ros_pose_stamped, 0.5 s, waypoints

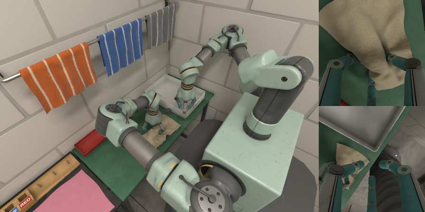R 357 -213 944, 0 0 -100, -100 0 0, 39, tips 0 -28 146, 23 14 147, -24 14 146. L 451 -62 835, 0 0 -100, -100 -3 0, 54, tips 0 38 147, 27 -18 146, -28 -18 146. Base. Camera 49 362 1625, 45 -53 -72, -78 -62 -3
right_pose: {position: {x: 0.3571, y: -0.2135, z: 0.9442}, orientation: {x: 0.707, y: -0.707, z: 0.000, w: 0.001}}
right_gripper: {position: 0.0391}
right_thumb: {thumb_x: 0.0000, thumb_y: -0.0280, thumb_z: 0.1465}
right_index: {index_x: 0.0235, index_y: 0.0135, index_z: 0.1466}
right_middle: {middle_x: -0.0238, middle_y: 0.0138, middle_z: 0.1464}
left_pose: {position: {x: 0.4515, y: -0.0621, z: 0.8348}, orientation: {x: 0.718, y: -0.696, z: -0.001, w: 0.001}}
left_gripper: {position: 0.0535}
left_thumb: {thumb_x: 0.0000, thumb_y: 0.0382, thumb_z: 0.1467}
left_index: {index_x: 0.0270, index_y: -0.0181, index_z: 0.1464}
left_middle: {middle_x: -0.0283, middle_y: -0.0180, middle_z: 0.1460}
base: {forward: 0.0000, left: 0.0000, turn_left: 0.000}

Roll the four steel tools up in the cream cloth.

right_pose: {position: {x: 0.3573, y: -0.2137, z: 0.9441}, orientation: {x: 0.707, y: -0.707, z: -0.001, w: 0.001}}
right_gripper: {position: 0.0396}
right_thumb: {thumb_x: 0.0000, thumb_y: -0.0283, thumb_z: 0.1463}
right_index: {index_x: 0.0238, index_y: 0.0136, index_z: 0.1467}
right_middle: {middle_x: -0.0241, middle_y: 0.0139, middle_z: 0.1465}
left_pose: {position: {x: 0.4509, y: -0.0621, z: 0.8335}, orientation: {x: 0.718, y: -0.696, z: 0.001, w: 0.000}}
left_gripper: {position: 0.0738}
left_thumb: {thumb_x: 0.0000, thumb_y: 0.0454, thumb_z: 0.1464}
left_index: {index_x: 0.0395, index_y: -0.0227, index_z: 0.1464}
left_middle: {middle_x: -0.0395, middle_y: -0.0226, middle_z: 0.1464}
